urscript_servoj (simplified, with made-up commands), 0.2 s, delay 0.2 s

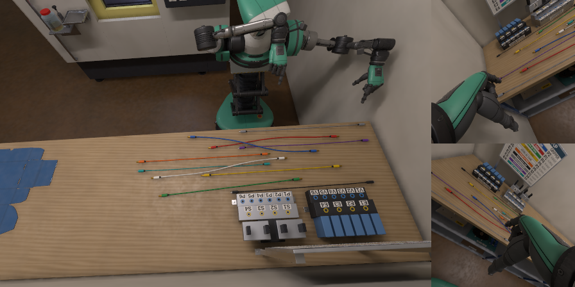R joints 146 19 -83 99 -84 98 -99, 428 43 268, 0 0 -100, 100 0 0, 72, tips 15 -12 123, 15 105 124, 6 44 75, -10 40 66, -22 39 60. L joints 32 78 20 100 85 -90 10, 488 466 161, 3 -14 -99, -100 0 -3, 72, tips 15 12 123, 15 -106 124, 6 -43 75, -10 -40 66, -22 -39 60. Torso joints 155. Base. Camera 1149 -251 1003, -45 -2 -89, 5 100 -5
right: servoj([2.5451, 0.3290, -1.4410, 1.7307, -1.4670, 1.7127, -1.7279])
right: rq_move(64)
right: set_thumb([0.015, -0.012, 0.123])
right: set_index([0.015, 0.105, 0.124])
right: set_middle([0.006, 0.044, 0.075])
right: set_ring([-0.010, 0.040, 0.066])
right: set_little([-0.022, 0.039, 0.060])
left: servoj([0.5610, 1.3642, 0.3516, 1.7404, 1.4838, -1.5766, 0.1821])
left: rq_move(64)
left: set_thumb([0.015, 0.012, 0.123])
left: set_index([0.015, -0.106, 0.124])
left: set_middle([0.006, -0.043, 0.075])
left: set_ring([-0.010, -0.040, 0.066])
left: set_little([-0.022, -0.039, 0.060])
set_torso([0.155])
set_base([0.000, 0.000, 0.0000])

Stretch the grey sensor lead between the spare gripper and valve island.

right: servoj([2.5424, 0.3305, -1.4423, 1.7341, -1.4676, 1.7107, -1.7259])
right: rq_move(65)
right: set_index([0.016, 0.106, 0.124])
right: set_middle([0.006, 0.043, 0.075])
right: set_ring([-0.010, 0.040, 0.067])
right: set_little([-0.021, 0.039, 0.060])
left: servoj([0.8989, 1.3475, -0.0691, 1.6765, 1.3822, -1.5023, 0.1406])
left: rq_move(65)
left: set_index([0.016, -0.106, 0.124])
left: set_middle([0.006, -0.044, 0.074])
left: set_ring([-0.010, -0.040, 0.067])
left: set_little([-0.021, -0.039, 0.060])
set_torso([0.156])
set_base([0.000, 0.000, 0.0005])
